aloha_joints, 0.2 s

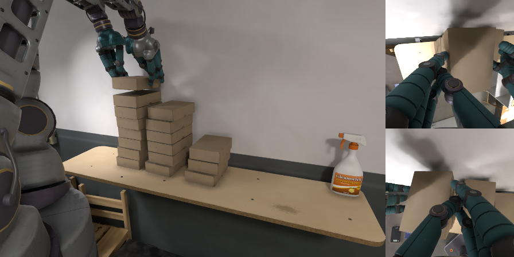R joints -75 51 -22 68 11 41 98, 492 649 1573, 31 57 -76, 75 -64 -17, 0, tips 0 38 222, 37 15 249, 0 57 252, -37 13 248. L joints 27 -2 -30 84 5 74 70, 376 755 1561, 30 -5 -95, 62 -75 23, 0, tips 0 -37 227, 37 -16 249, 0 -58 252, -37 -13 248. Torso joints 346. Camera 225 -544 1658, 37 88 -30, 92 -39 -1
[0.475, -0.036, -0.525, 1.471, 0.085, 1.294, 1.218, 0.00, 0.000, -0.037, 0.227, 0.037, -0.016, 0.249, 0.000, -0.058, 0.252, -0.037, -0.013, 0.248, -1.318, 0.895, -0.377, 1.182, 0.200, 0.707, 1.715, 0.00, 0.000, 0.038, 0.222, 0.037, 0.015, 0.249, 0.000, 0.057, 0.252, -0.037, 0.013, 0.248, 0.346]

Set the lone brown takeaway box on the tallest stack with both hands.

[0.477, -0.035, -0.525, 1.503, 0.090, 1.262, 1.210, 0.00, 0.000, -0.056, 0.214, 0.037, -0.005, 0.246, 0.000, -0.016, 0.249, -0.037, -0.004, 0.246, -1.315, 0.894, -0.361, 1.219, 0.217, 0.658, 1.712, 0.00, 0.000, 0.055, 0.207, 0.037, 0.014, 0.249, 0.000, 0.031, 0.250, -0.037, -0.008, 0.242, 0.346]
